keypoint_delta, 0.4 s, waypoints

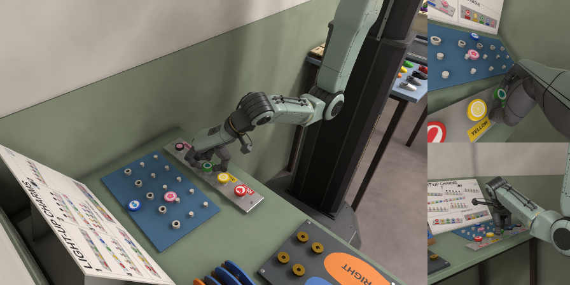R -10 695 687, -2 100 0, -98 -2 19, 16, tips 23 32 128, 23 81 130, 8 53 82, -13 50 72. Camera 1535, 1 65 76, 100 -1 0

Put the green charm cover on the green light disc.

R501500500503500500494500501t500499500i500500500m500500499r500500500
